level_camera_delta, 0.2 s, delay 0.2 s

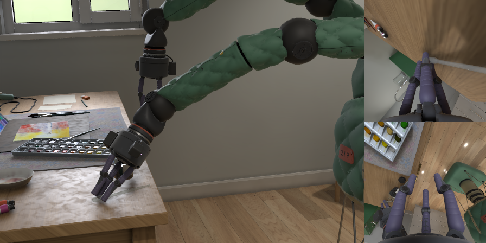R -95 285 1354, -8 100 -1, 45 5 89, 44. L -196 402 1000, -55 71 -44, 55 71 44, 15. Camera 420, -1 24 97, 100 3 0

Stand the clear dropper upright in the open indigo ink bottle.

R500500500500500500500 L500485499500501500485
